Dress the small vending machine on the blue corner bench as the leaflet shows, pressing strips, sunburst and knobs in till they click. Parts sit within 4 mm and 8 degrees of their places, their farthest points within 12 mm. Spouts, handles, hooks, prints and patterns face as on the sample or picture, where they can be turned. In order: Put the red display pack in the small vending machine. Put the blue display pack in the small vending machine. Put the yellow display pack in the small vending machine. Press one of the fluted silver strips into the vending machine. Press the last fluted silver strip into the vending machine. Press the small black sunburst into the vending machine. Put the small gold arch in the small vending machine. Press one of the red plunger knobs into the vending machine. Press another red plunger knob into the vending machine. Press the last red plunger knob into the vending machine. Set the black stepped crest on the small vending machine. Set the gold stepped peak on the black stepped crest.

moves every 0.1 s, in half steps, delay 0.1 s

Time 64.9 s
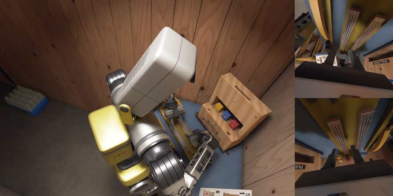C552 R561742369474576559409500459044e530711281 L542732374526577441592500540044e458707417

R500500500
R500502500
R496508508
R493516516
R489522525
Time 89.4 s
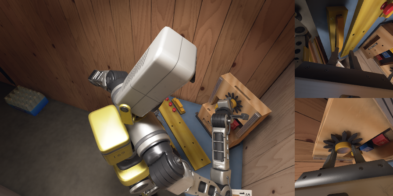C552 R604676379558541570529570435047e565689277 L517737381567566466574441532032e418681432

R511500504
R512500505
R518500506
R522500508
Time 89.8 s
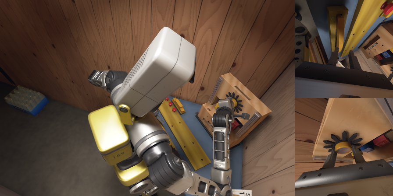C552 R605676380558541571529571435047e566688278 L517737381567566466574441532032e418681432

R526500510
R530502511
R534502513502502499500
R537502513
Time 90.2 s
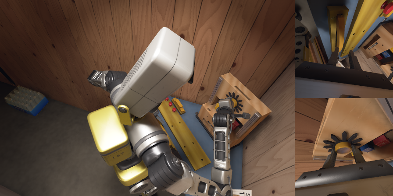C552 R605676380557542571529570435047e566688278 L516737381567566466574441532032e418681432

R538500515
R507502502502502499500
hold
hold
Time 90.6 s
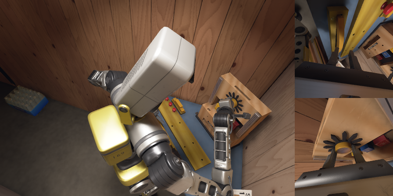C552 R605676380556542571529570435047e566687278 L517737381567566466574441532032e418681432

hold
hold
hold
R507500502502504499500 L499512493
R504502502502504499519 L497524484
